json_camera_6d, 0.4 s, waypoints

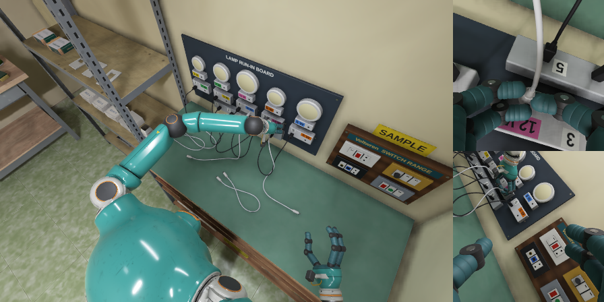R 294 264 720, 1 -87 49, 46 -43 -78, 79, tips 0 -48 146, 12 47 147, -12 48 147. L 217 -105 1040, 50 -6 87, -86 -19 48, 1, tips 0 11 129, 12 -11 130, -12 -4 128. Base. Camera 1024, -7 -55 -83
{"right": {"position": [0.294, 0.264, 0.720], "rotation": [-0.888, -0.234, -0.396, 0.460, -0.433, -0.775], "gripper": 0.079, "thumb": [0.000, -0.048, 0.146], "index": [0.012, 0.047, 0.147], "middle": [-0.012, 0.048, 0.147]}, "left": {"position": [0.217, -0.105, 1.040], "rotation": [-0.142, 0.979, 0.144, -0.855, -0.195, 0.480], "gripper": 0.001, "thumb": [0.000, 0.011, 0.129], "index": [0.012, -0.011, 0.130], "middle": [-0.012, -0.004, 0.128]}, "base": [0.000, 0.000, 0.000]}

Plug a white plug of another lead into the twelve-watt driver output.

{"right": {"position": [0.295, 0.263, 0.720], "rotation": [-0.888, -0.234, -0.396, 0.460, -0.433, -0.775], "gripper": 0.080, "thumb": [0.000, -0.048, 0.146], "index": [0.012, 0.048, 0.147], "middle": [-0.012, 0.047, 0.146]}, "left": {"position": [0.221, -0.113, 1.044], "rotation": [-0.139, 0.979, 0.146, -0.856, -0.193, 0.480], "gripper": 0.000, "thumb": [0.000, 0.000, 0.123], "index": [0.012, 0.001, 0.124], "middle": [-0.012, 0.000, 0.125]}, "base": [0.000, 0.000, 0.000]}
